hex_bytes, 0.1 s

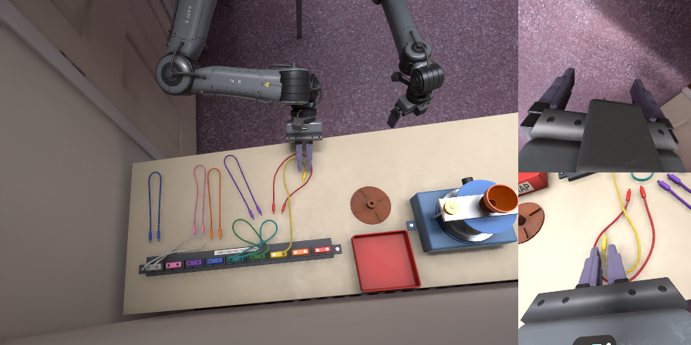R 23 839 339, -2 65 -76, -100 0 2, 14. L 375 1009 567, 0 100 0, -90 0 -44, 94. Base. Camera 1638, -12 93 35, 99 12 0

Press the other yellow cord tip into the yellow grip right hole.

83380283E7F87FF80AD898008008008008008000007FC8017FF
